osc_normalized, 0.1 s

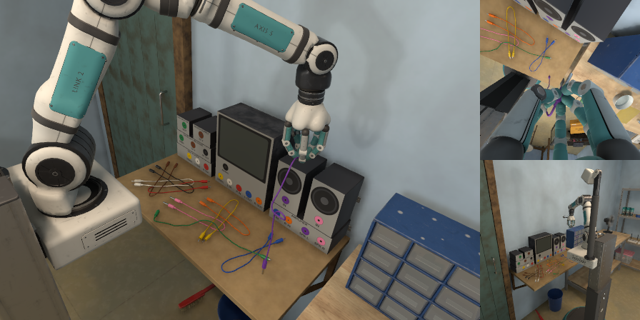R 529 -295 434, 5 -4 -100, -43 -90 1, 7, tips 0 -9 145, 17 -5 145, 6 8 146, -8 14 146, -14 -6 146. Base. Camera -96 -623 853, 63 55 -55, 69 -72 7

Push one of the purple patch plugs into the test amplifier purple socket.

[-0.004, 0.002, 0.096, -0.013, -0.021, 0.036, 0.88, 0.000, 0.000, 0.000, 0.000, 0.000, 0.000, 0.000, 0.000, 0.000, 0.000, 0.000, 0.000, 0.000, 0.000, 0.000, 0.000, 0.000, 0.000]
